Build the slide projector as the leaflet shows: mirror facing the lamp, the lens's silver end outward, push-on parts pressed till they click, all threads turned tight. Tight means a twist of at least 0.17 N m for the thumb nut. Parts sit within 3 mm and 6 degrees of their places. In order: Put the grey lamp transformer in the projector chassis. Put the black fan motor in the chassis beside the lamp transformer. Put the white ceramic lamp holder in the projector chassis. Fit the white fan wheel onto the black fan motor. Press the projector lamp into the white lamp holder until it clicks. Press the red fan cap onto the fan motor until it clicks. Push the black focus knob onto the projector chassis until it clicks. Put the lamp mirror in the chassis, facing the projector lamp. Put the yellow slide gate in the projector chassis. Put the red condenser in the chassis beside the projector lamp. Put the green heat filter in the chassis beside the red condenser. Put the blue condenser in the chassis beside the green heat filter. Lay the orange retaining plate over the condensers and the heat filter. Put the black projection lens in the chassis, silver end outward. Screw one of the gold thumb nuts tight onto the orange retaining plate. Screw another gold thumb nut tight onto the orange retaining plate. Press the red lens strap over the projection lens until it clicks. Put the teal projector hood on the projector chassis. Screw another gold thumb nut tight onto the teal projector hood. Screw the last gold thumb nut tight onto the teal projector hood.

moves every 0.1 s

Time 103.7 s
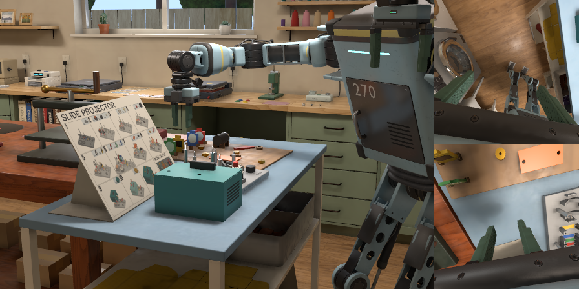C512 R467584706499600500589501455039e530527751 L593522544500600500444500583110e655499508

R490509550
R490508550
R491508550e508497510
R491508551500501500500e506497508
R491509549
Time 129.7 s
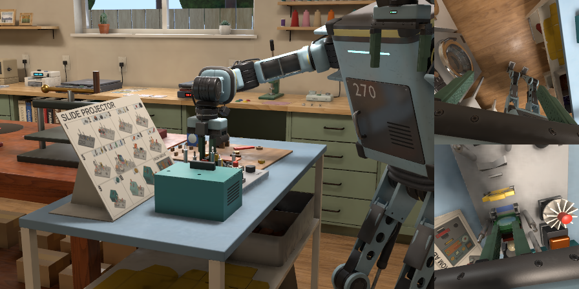C512 R489600649498600500590501457021e519543720 L593522544500600500444500583110e655498508

R500501500500500500518
hold
hold
R500500500
R500498500
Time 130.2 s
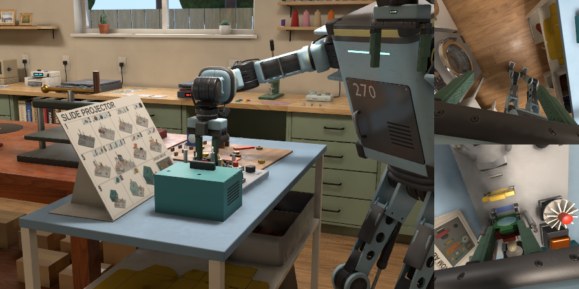C512 R489600649499600500590501457039e519543720 L593522544500600500444500583110e655498508

R500490501
R499481503
R498472513
R497469525
R495473539e506483532
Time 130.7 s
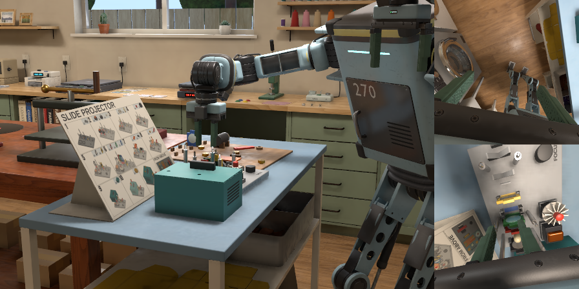C512 R488588656498600500590502457039e519539726 L593522544500600500444500583110e655498508

R494482548e511485538
R493490553e515489540
R493496554500501499500e518491538
R493501554
R492502553
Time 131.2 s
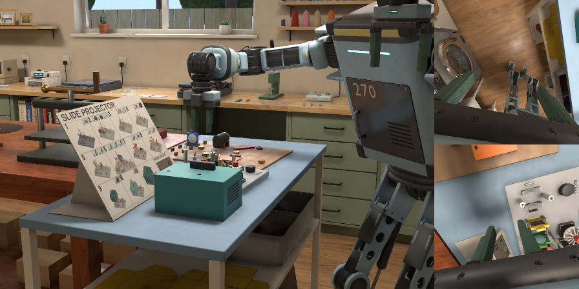C512 R484584685499600500590501456039e527533746 L593522544500600500444500583110e655498508

R493505553
R493506554
R493506554
R493507553
R492507553500501500500
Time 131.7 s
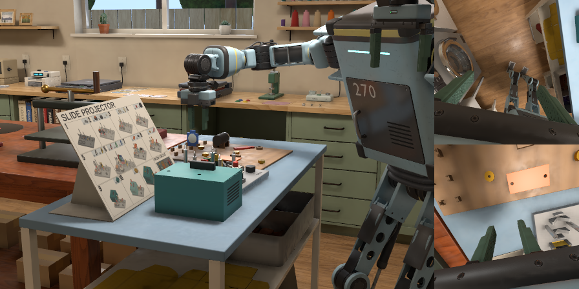C512 R480587714499600500590501456039e539529761 L593522544500600500444500583110e655498508

R492507553
R493507554
R493507553
R493507553
R492506553
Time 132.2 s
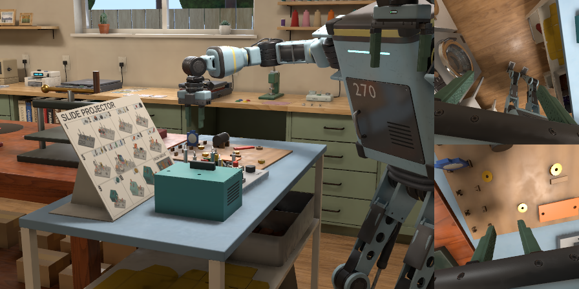C512 R476591743500600500590500455039e547526769 L593522544500600500444500583110e655498508

R492506554
R493507553500501500500
R493507551
R493506547
R495505537
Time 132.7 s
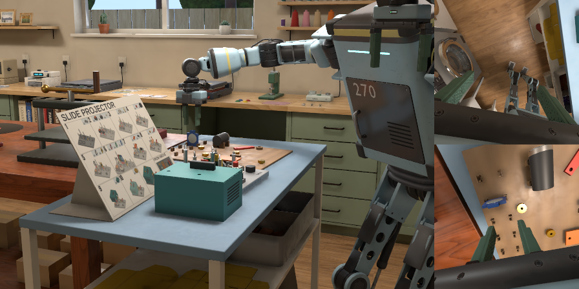C512 R472594770500600500589500455039e548526770 L593522544500600500444500583110e655498508

R496503526
R498502513
hold
R500500500
hold
R500501501
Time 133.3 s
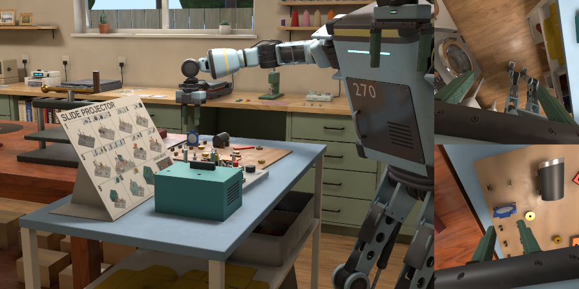C512 R471595775500600500589500455039e547527769 L593522544500600500444500583110e655498508

R502507505
R504515509
R503519507501501500500
R502519503
R500512500
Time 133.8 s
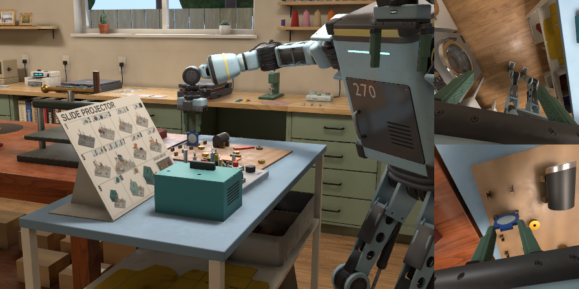C512 R472603777500600501589500454039e547529768 L593522544500600500444500583110e655498508

R500504500
hold
hold
R500500500500500500461
hold
hold
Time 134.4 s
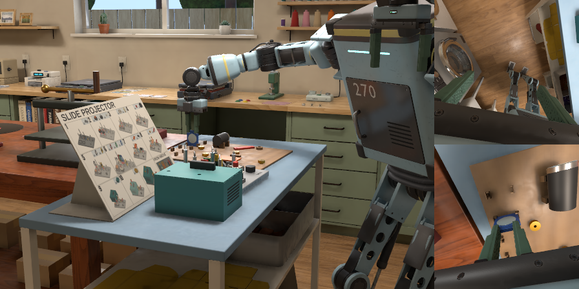C512 R472603777500600501589501454022e546529768 L593522544500600500444500583110e655498508

hold
R500495500
R500487500
R500479498
R501476493
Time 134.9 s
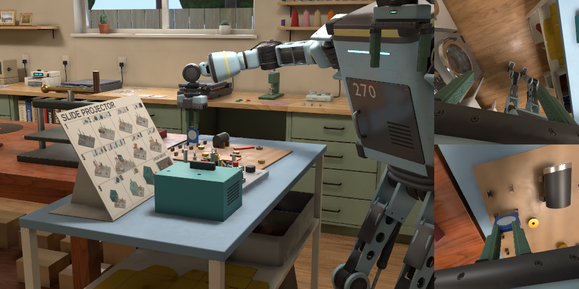C512 R472598777500600501589501454021e547528769 L593522544500600500444500583110e655498508

R503477482
R505480467499499500500
R507483455
R508486448
R508488446
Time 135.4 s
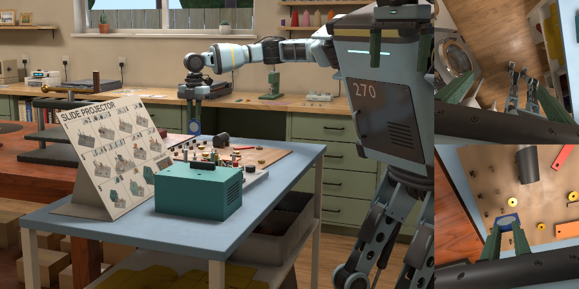C512 R475588759499600501589501455021e551524772 L593522544500600500444500583110e655498508

R508489446
R507489446500499499500
R508489446
R508489446
R508489447
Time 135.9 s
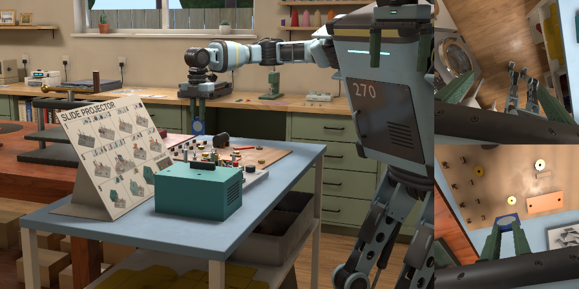C512 R479582730500600501589501455021e546526768 L593522544500600500444500583110e655498508

R507489447e481506484
R507489446
R508490446499499500500
R508491446
R508492446
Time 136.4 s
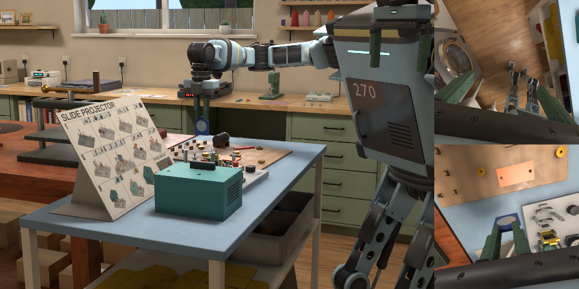C512 R484576701500600500590500456021e535530758 L593522544500600500444500583110e655498508

R507494445
R507496446
R508499446500499499500e478506463
R508504446
R507510446
